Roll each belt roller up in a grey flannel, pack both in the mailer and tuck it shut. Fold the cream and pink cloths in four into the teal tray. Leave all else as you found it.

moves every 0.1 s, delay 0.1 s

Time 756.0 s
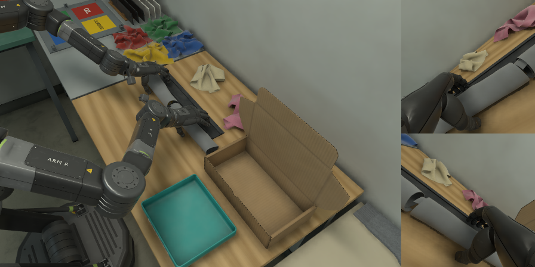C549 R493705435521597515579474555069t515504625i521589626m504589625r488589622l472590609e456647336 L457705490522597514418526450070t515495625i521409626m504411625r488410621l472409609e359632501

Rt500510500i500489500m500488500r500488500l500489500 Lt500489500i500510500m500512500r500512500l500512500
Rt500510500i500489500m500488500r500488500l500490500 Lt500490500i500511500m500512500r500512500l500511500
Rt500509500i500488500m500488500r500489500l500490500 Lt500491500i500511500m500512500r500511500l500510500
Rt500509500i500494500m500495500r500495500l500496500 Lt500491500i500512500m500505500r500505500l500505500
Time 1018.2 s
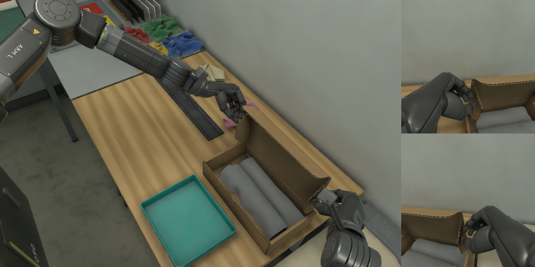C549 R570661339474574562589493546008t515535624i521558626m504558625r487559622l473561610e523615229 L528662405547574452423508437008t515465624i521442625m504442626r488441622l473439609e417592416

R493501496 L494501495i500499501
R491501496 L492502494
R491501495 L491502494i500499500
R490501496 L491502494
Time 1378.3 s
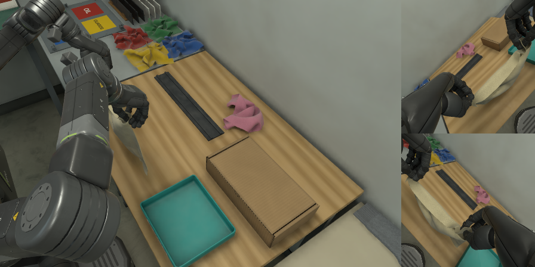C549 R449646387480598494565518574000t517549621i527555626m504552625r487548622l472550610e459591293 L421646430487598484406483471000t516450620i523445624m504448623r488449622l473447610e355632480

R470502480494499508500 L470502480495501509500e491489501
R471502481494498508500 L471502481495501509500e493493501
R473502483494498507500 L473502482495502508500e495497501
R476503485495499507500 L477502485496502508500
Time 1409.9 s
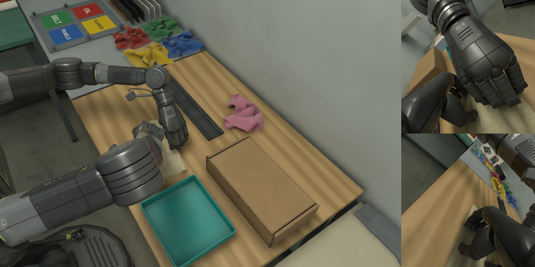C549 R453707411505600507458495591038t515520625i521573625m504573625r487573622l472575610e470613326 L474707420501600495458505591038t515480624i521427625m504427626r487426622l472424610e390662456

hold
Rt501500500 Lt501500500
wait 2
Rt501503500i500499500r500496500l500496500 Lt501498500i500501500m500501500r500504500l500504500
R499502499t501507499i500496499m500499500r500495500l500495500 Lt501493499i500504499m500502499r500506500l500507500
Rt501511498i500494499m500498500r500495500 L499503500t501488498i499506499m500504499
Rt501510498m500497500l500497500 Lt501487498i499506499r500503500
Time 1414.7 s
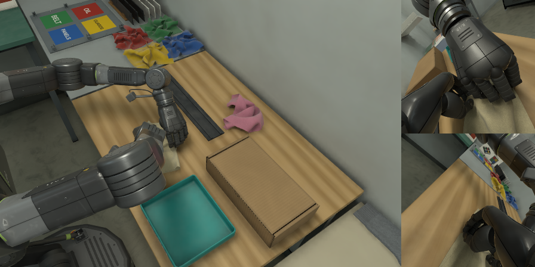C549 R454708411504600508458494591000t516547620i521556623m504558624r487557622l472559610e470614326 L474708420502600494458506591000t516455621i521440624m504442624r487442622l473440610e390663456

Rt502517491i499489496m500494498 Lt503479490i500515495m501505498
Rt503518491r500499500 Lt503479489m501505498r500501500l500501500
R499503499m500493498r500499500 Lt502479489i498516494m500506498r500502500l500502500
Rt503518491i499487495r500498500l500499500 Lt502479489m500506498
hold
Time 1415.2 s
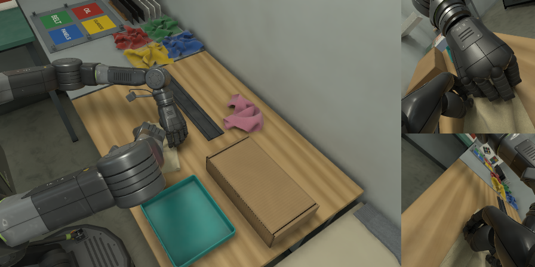C549 R453708411504600508458494591000t515549620i521556624m504558624r487555622l472557610e470614326 L474708420502600494458506591000t516454621i520440625m504444624r487445622l473443610e390663456

R500503499m501493497 Li500517494r500501500
Rt503518490m501492497r500499500l500499500
Ri500486494
Lt502478489
L498504500m500505498l500501500
Rt503518490
Lr500501500
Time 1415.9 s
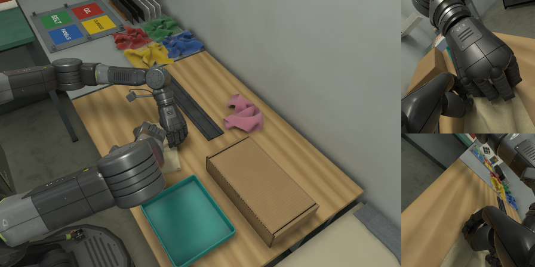C549 R454708412504600508458494591000t516549620i523555624m504558625r487553622l472556610e470614326 L474708420502600494458506591000t517454621i522440625m504445623r487446622l473444610e390663456

R499502498 L498504500t502478488i498518493m501505498
R499500498 L498501500
R499497498 L498498500
R499492499 L498493500
R498488499 L498489500
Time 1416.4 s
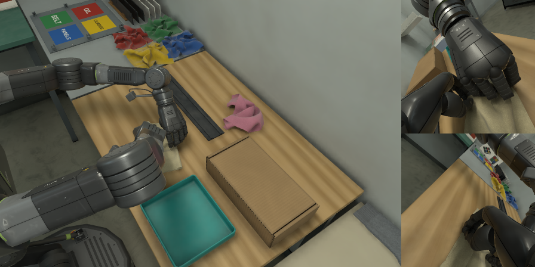C549 R454707411504600508458495591000t515550619i523555624m504557625r487553622l472555610e470613325 L474707420501600495458505591000t517454621i521440625m505445624r487446622l473444610e390662457

R498485500r500499500l500499500 L499486500
R498485499 L499485500
R499486499 L498485499
R499486499 L498486499
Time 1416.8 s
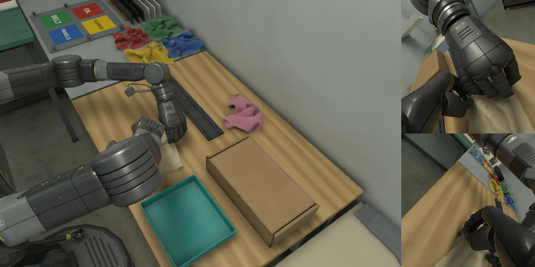C549 R453701411504600508458495591000t515551619i523555624m504557625r487553622l472555610e469609323 L474701420502600495458505591000t517454621i521440625m505445624r487446622l473444610e390660458

R499485500499499500500 L498486500
R498485499 L498485500500499500500
R499485499500499500500 L498484500
R498485499500498500500 L498484500501499500500
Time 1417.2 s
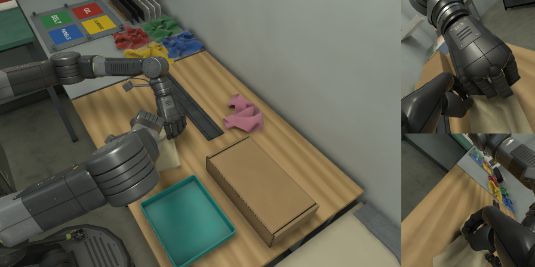C549 R453695411504600507457495590000t515551619i523555624m504557625r487553622l472555610e468606322 L473695420502600495457505590000t517454621i521440625m505445624r487446622l473444610e390657458

R498484499 L497484500501499500500
R498484499500498500500 L497484500500498500500
R498485498 L497485500500498500500
R498485498500498500500t503517491 L498485500e498489503
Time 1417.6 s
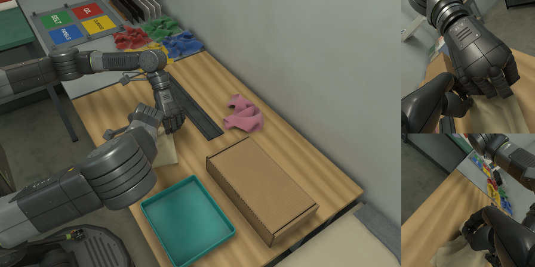C549 R453689410504600507455495589000t515551619i523555624m504557625r487553622l472555610e467603319 L472689420502600496455505589000t517454621i521440625m505445624r487446622l473444610e389655460

R498484499 L497485500500499500500e499489503
R498485498500498500500 L497484500500498500500l499501500
R497485498500498500500 L496484499500498500500
R497483498500498500500m500492496 L496483500500498500500
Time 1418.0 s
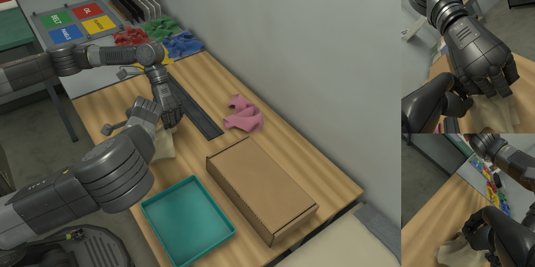C549 R452683410503600507452495588000t515551620i523555624m504557625r487553622l472555610e466601317 L472683420502600496453504588000t516454621i521440625m505445624r487446622l472445610e388651461

R497483498500497500500 L496484500500498500500
R497484498 L496484500500497500500
R497486498501498500500 L497485500
R497487498501498501500 L497487500500498500500
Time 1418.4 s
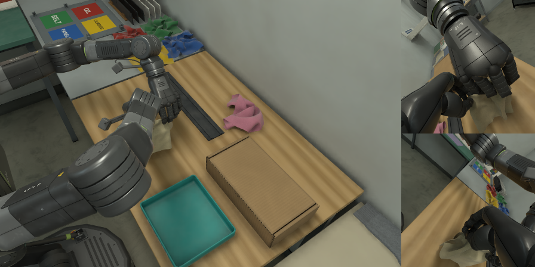C549 R451676409503600508450495586000t515551619i523555624m503557625r487553622l472555610e466599314 L470677421502600496450504587000t516454621i521440625m505445624r487446622l472445610e388648462

R498490498 L497490499500498500500
R499493499500499500500 L497493499
R499496500 L498496500
R499498500
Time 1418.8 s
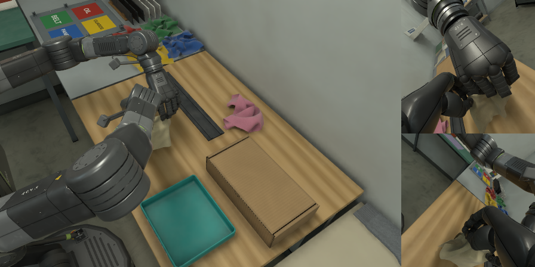C549 R451674409503600509448494585000t515551619i523555624m503557625r487553622l472555610e466599313 L470674421502600496449504586000t516454621i521440625m505445624r487446622l472445610e387647463

hold
R499499499
hold
hold
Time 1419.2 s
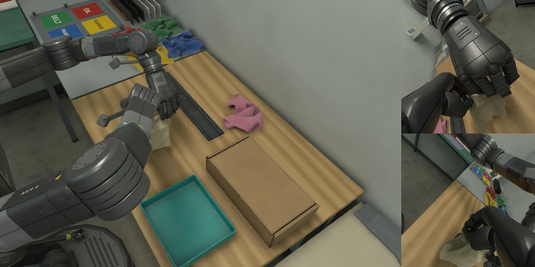C549 R451673409503600508448494585000t515551619i523555624m503557625r487553622l472555610e466599313 L470674421502600496449504586000t516454621i521440625m505445624r487446622l472445610e387647463

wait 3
B500498500
B498490500
B496476500
B494462499
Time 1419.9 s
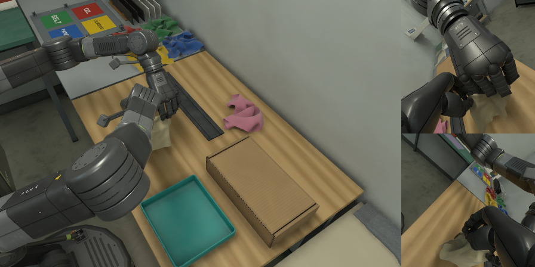C549 R452674407503600508448495585000t515551619i523555624m503557625r487553622l472555610e468599309 L470674419502600495449505586000t516453621i521440625m505445624r487446622l472445610e389647459

B492452499
B491448499
B492449499
B493455499
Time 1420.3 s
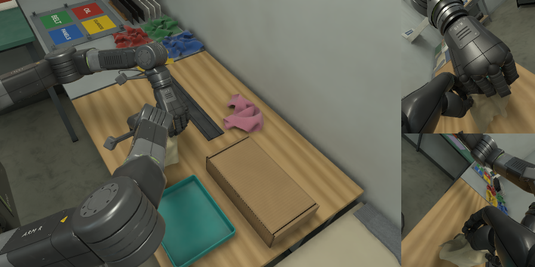C549 R461673385502600509448494585000t515551619i523555624m503557625r487553622l472555610e476599288 L480674397502600496449504586000t516453621i521440625m505445624r487446622l472445610e398647438

B495467500
B497481500
hold
hold
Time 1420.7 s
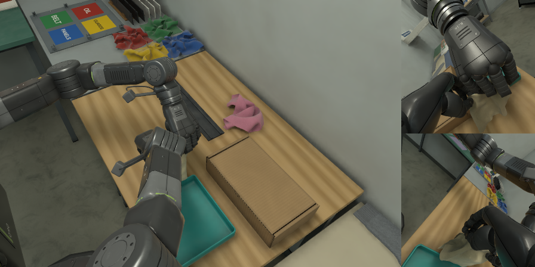C549 R467674374502600509448494585000t515551619i523555624m503557625r487553622l472555610e480599280 L485674386502600496449504586000t516454621i521440625m505445624r487446622l472445610e402647430

hold
hold
L501498495
hold
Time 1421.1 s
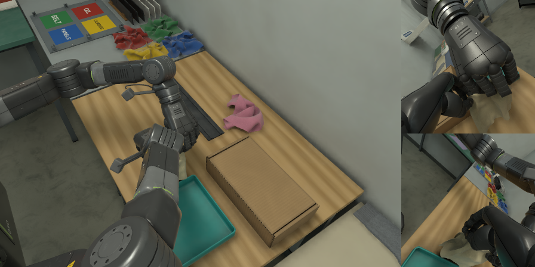C549 R466674376503600508448494585000t515551619i523555624m503557625r487553622l472555610e480599280 L485674388502600496449505586000t516454621i521440625m505445624r487446622l472445610e402647430

hold
hold
hold
hold
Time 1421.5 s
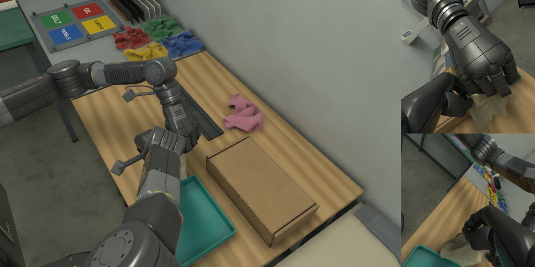C549 R466674375503600508448494585000t515551619i523555624m503557625r487553622l472555610e480599280 L485674387502600496449504586000t516454621i521440625m505445624r487446622l472445610e402647430

hold
hold
hold
hold
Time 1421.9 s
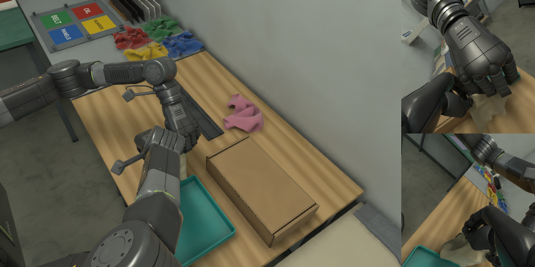C549 R466674375503600508448494585000t515551619i523555624m503557625r487553622l472555610e480599280 L485674387502600496449504586000t516454621i521440625m505445624r487446622l472445610e402647430

hold
hold
hold
hold
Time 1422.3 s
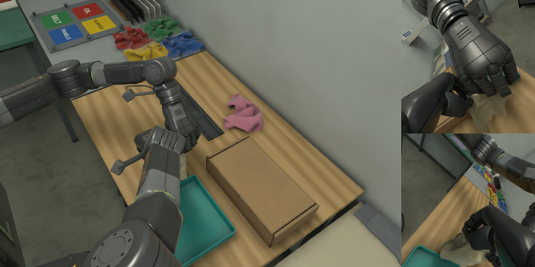C549 R466674375503600508448494585000t515551619i523555624m503557625r487553622l472555610e480599280 L485674387502600496449504586000t516454621i521440625m505445624r487446622l472445610e402647430

hold
hold
hold
hold
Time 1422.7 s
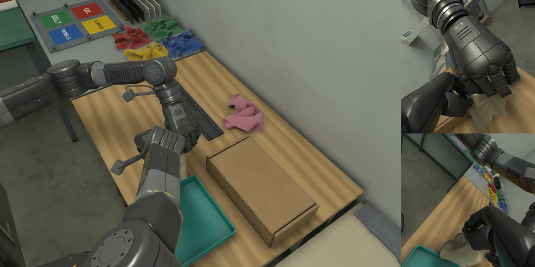C549 R466674375503600508448494585000t515551619i523555624m503557625r487553622l472555610e480599280 L485674387502600496449504586000t516454621i521440625m505445624r487446622l472445610e402647430

hold
hold
R496500501 L496500501
R493502502500499500500 L493502503500499500500
R489504504500498500500 L489503505500498500500
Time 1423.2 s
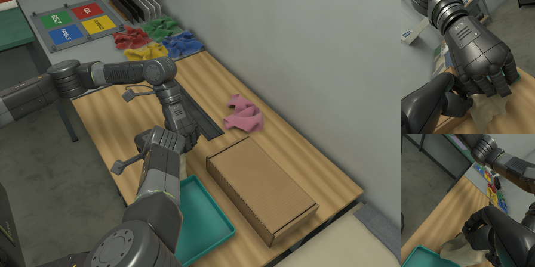C549 R465674376502600508448494585000t515551619i523555624m503557625r487553622l472555610e480599280 L484674387502600496449504586000t516454621i521440625m505445624r487446622l472445610e401647431

R487505505501498500500 L487504505501498500500
R487505505501498500500 L487505506501498500500
R488505504 L488505505500498500500
R491505504t503517491 L491504504
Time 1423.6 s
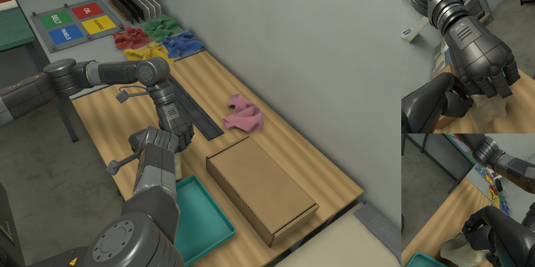C549 R461676378502600509446493584000t515551619i523555624m503557625r487553622l472555610e480599284 L479677390502600497446504584000t516454621i521440625m505445624r487446622l472445610e396649435

R494505502500499500500 L493504502500499500500
R498503498 L497503498
R501502494i497486494 L501502494
R504501489m501491496 L504501489
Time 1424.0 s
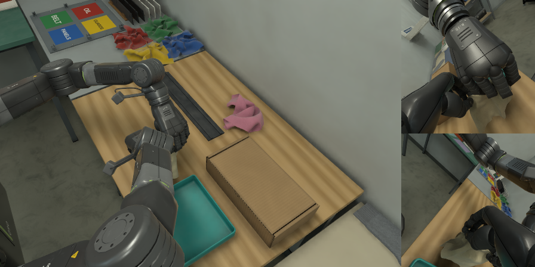C549 R459678378502600509445493583000t515552620i523555624m503557625r487553622l472555610e480600284 L477678391502600497445504584000t516453621i521440625m505445624r487446622l472445610e395650435

R505501485 L506501485
R506501482r500499500 L507501482
R508501481l500499500 L508501481
R508501481 L508501481
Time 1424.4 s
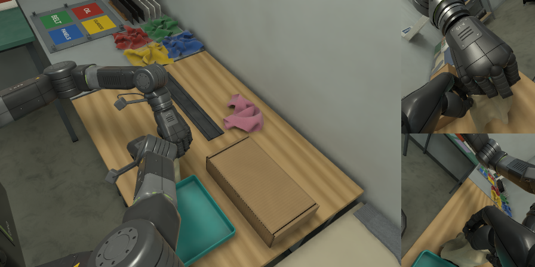C549 R461679372502600509445493583000t515551620i521556625m503557625r487552622l472555610e481601277 L480679384502600497445504584000t516454621i521440625m505445624r487446622l472445610e399651432

R507502482i499484493 L507502482
R506504484 L506503484
R506505486 L506505485e508499493
R507507487501500500500 L506507487501500500500
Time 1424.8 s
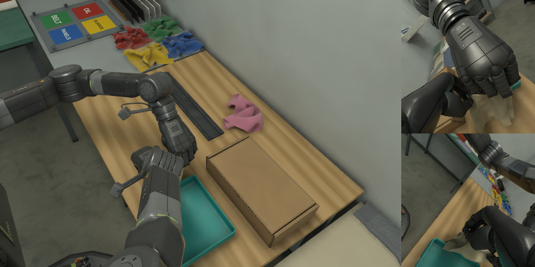C549 R465681365502600510445493583000t515551620i522556625m503557625r487552622l472554610e482603271 L484681377502600497445504584000t516454621i521440625m505445624r487446622l472445610e403651429

R507509487i498485494 L506509488
R507511487501500501500 L507511488501500500500
R507511488501500501500t504518490 L507511487501500501500
R507511488501500501500 L507510487502500501500
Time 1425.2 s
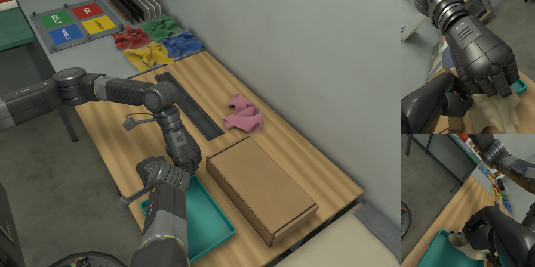C549 R468685360501599511445491583000t515551620i521556625m503557625r487552622l472554610e484608265 L487685372501600498446502584000t516454621i521440625m505445624r487446622l472445610e407652425

R507510487501500501500 L508509487
R507508486502500501500 L508508487501500500500
R508507486 L507508486501500501500
R508507486502500501500 L508507485502500501500
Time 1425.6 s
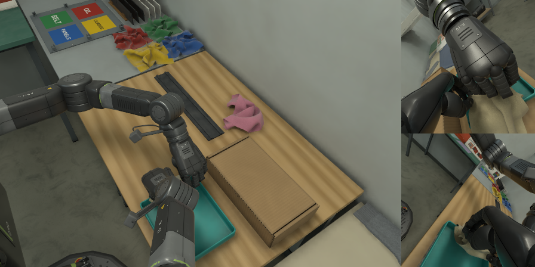C549 R472690354499599513445488583000t515551620i521556625m503557625r487552622l472554610e485613258 L491689367500600500446500584000t516454621i521440625m505445624r487446622l472445610e411653420

R509507486502500501500 L508507485
R509507485502500501500 L509506485502500500500
R508506485502499501500 L508506486
R508505486502499501500 L508505487502500501500
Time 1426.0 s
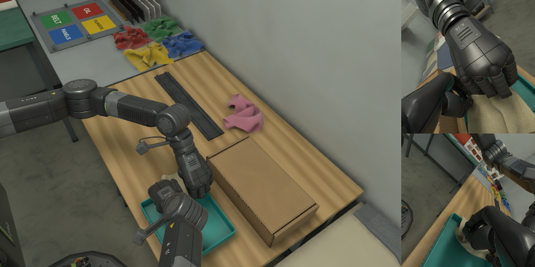C549 R476693348498599516445485582000t515551620i521556625m503557625r487552622l472554610e485619250 L495693360498600503446497584000t516454621i521440625m505445624r487446622l472445610e416653413

R508505487502500501500 L507505487
R507505487501500501500 L507504487e510496485
R506505488501500501500 L506504488501500500500e509492487
R506504489501500501500 L506503489e509491487
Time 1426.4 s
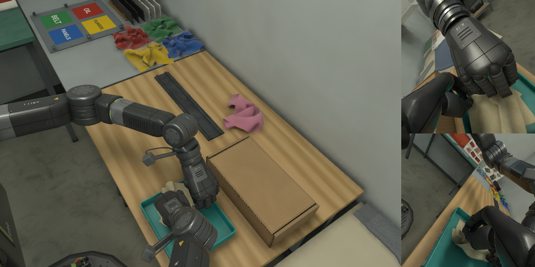C549 R479695342496598519445482582000t515551620i521556625m503557625r487552622l472554610e484624245 L498695355497600505446495584000t516454621i521440625m505445624r487446622l472445610e420651407

R506504489501500501500 L505504489501500500500e508495487
R506503489502500501500 L506503489501500500500e508494486
R506503490 L506503489501500501500e508494484
R505503490501500501500 L505503490e507496485
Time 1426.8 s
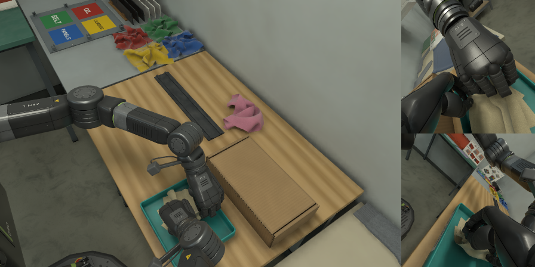C549 R482698338494598521446479581000t515551620i521556625m503557625r487552622l472554610e482627240 L501697350496600506446493584000t516454621i521440625m505445624r487446622l472445610e423649402

R505503490501500501500 L504503491501500500500e507496486
R505505490502500501500 L505503491
R505505490 L505504490501500500500
R506506490501500501500 L505506490
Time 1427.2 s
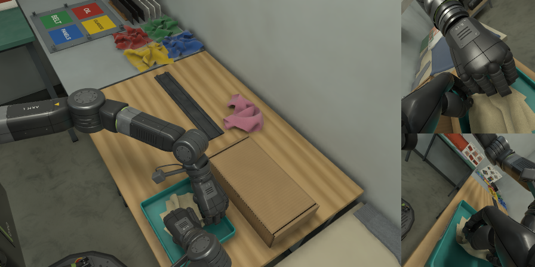C549 R485700333493597523446477581000t515551620i521556625m503557625r487552622l472554610e481630236 L504699346496600508446491584000t516454621i521440625m505445624r487446622l472445610e425648396

R505506491501499501500 L505505491501500500500
R504505493 L504504492
R503503495501500500500 L502503495
L500501497500499500500
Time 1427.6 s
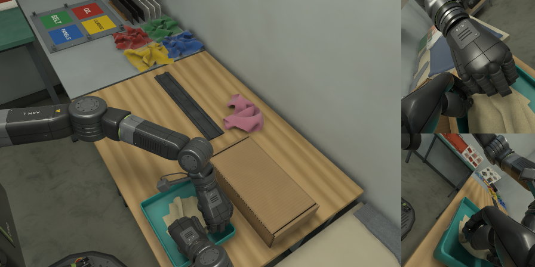C549 R488702330492597525446475580000t515551620i521556625m503557625r487552622l472554610e480633235 L506702342495599509446490584000t516454621i521440625m505445624r487446622l472445610e427649390

hold
L499499500500500500500
L499499501
R499499500
